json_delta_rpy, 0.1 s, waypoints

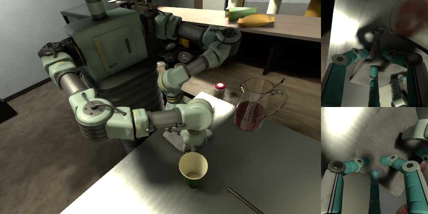R 479 44 939, -25 7 -97, -23 96 13, 25, tips 0 -20 145, 19 11 146, -17 10 146. L 380 76 938, 12 1 -99, 45 89 6, 32, tips 0 25 147, 19 -11 147, -22 -14 147. Camera 769 -218 1519, -65 35 -68, 59 79 -15

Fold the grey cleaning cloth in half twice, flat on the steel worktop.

{"right": {"position": {"x": 0.2, "y": 0.0, "z": -1.6}, "rotation": {"roll": -0.3, "pitch": -0.2, "yaw": 0.0}, "grip": 0.20, "thumb": {"thumb_x": 0.0, "thumb_y": -2.2, "thumb_z": 0.9}, "index": {"index_x": 0.7, "index_y": 0.3, "index_z": 0.3}, "middle": {"middle_x": -1.1, "middle_y": 0.8, "middle_z": 0.7}}, "left": {"position": {"x": 2.0, "y": 0.3, "z": -0.3}, "rotation": {"roll": 0.0, "pitch": 0.1, "yaw": 0.0}, "grip": 0.08, "thumb": {"thumb_x": 0.0, "thumb_y": -7.0, "thumb_z": 0.2}, "index": {"index_x": -6.0, "index_y": 3.6, "index_z": 0.1}, "middle": {"middle_x": 6.7, "middle_y": 5.2, "middle_z": -0.7}}}
